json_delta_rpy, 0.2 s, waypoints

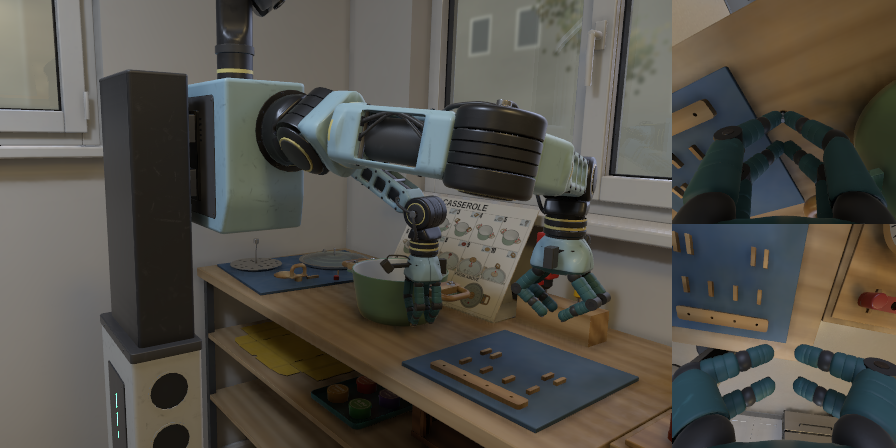R 399 -413 165, 0 0 -100, 20 -98 0, 17, tips 19 -16 110, 19 17 109, -19 16 109, -19 -16 109. L 429 -82 70, 0 0 -100, 38 93 0, 0, tips 19 7 131, 19 -9 131, -19 -6 130, -19 6 130. Base. Camera -342 -890 446, 56 81 -16, 83 -56 1

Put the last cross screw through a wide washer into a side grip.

{"right": {"position": {"x": 1.3, "y": 4.5, "z": 8.6}, "rotation": {"roll": -0.1, "pitch": -0.2, "yaw": -16.9}, "index": {"index_x": 0.0, "index_y": 0.2, "index_z": -0.2}, "middle": {"middle_x": 0.0, "middle_y": -0.3, "middle_z": -0.1}, "ring": {"ring_x": 0.0, "ring_y": 0.3, "ring_z": -0.1}}, "left": {"position": {"x": 0.4, "y": 0.2, "z": 34.1}, "rotation": {"roll": -0.2, "pitch": 0.2, "yaw": 1.3}, "thumb": {"thumb_x": 0.0, "thumb_y": -6.7, "thumb_z": -3.1}, "index": {"index_x": 0.0, "index_y": 11.0, "index_z": -5.3}, "middle": {"middle_x": 0.0, "middle_y": 7.8, "middle_z": -3.8}, "ring": {"ring_x": 0.0, "ring_y": -7.8, "ring_z": -3.8}}}
